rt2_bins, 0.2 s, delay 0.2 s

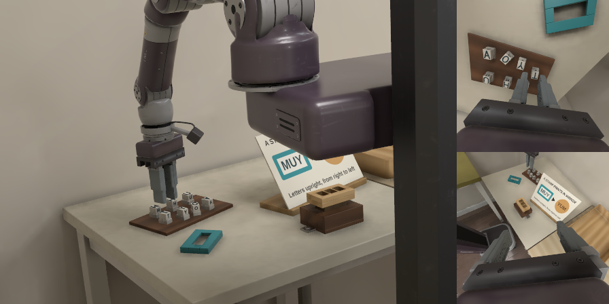R 306 -300 316, 36 64 -68, 93 -27 24, 94. L 545 239 69, -1 0 -100, -52 85 0, 23. Base. Camera -917 615 578, 91 -32 -27, -36 -93 -8

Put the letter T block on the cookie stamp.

0 128 128 128 128 128 128 0 128 130 126 128 128 128 193 128 128 128
